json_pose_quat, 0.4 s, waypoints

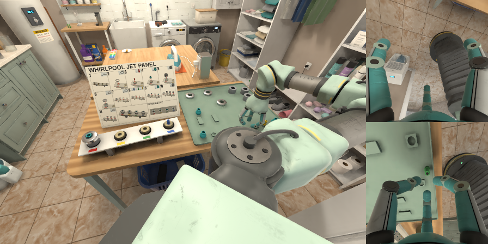R 41 -637 81, 0 0 -100, -10 99 0, 28, tips 0 -22 146, 19 11 146, -19 11 146. L 483 88 261, 0 0 -100, 0 -100 0, 142, tips 0 82 147, 71 -41 147, -71 -41 147. Base. Head -59 45. Camera 64 -72 557, 36 -61 -71, -86 -51 0
{"right": {"position": [0.041, -0.637, 0.081], "rotation": [0.001, -0.052, 0.999, 0.002], "gripper": 0.028, "thumb": [0.000, -0.022, 0.146], "index": [0.019, 0.011, 0.146], "middle": [-0.019, 0.011, 0.146]}, "left": {"position": [0.483, 0.088, 0.261], "rotation": [0.001, -1.000, -0.001, 0.001], "gripper": 0.142, "thumb": [0.000, 0.082, 0.147], "index": [0.071, -0.041, 0.147], "middle": [-0.071, -0.041, 0.147]}, "base": [0.000, 0.000, 0.000], "head": [-1.034, 0.785]}

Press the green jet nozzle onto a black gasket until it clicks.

{"right": {"position": [0.032, -0.642, 0.078], "rotation": [0.000, -0.052, 0.999, 0.000], "index": [0.019, 0.011, 0.147]}}
